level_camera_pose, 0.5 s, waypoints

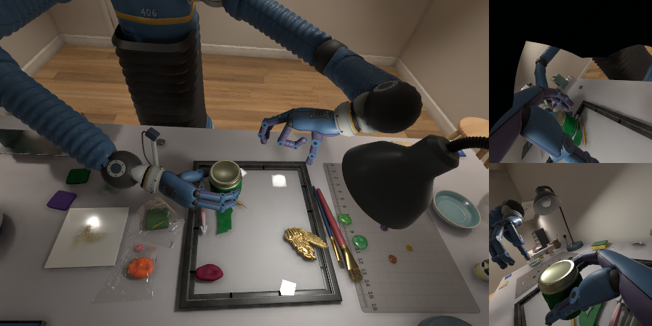R -14 506 351, 82 35 45, 51 -12 -85, 78, tips 13 -5 145, 24 89 143, 6 88 144, -9 36 58. L 137 429 401, -23 97 7, 91 24 -35, 104, tips 15 18 142, 24 -101 142, 6 -101 142, -9 -31 70. Camera 1358, 6 77 63, 100 -7 0
R497626338582535545551488415078t500500500i500500500m500500500r500500500 L534607350477597507591524465104t500500500i500500500m500500500r500500500

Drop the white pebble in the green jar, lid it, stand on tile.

R463628327585534540546488412063t503521503i499485499m500486498 L535607352477597507591524465104
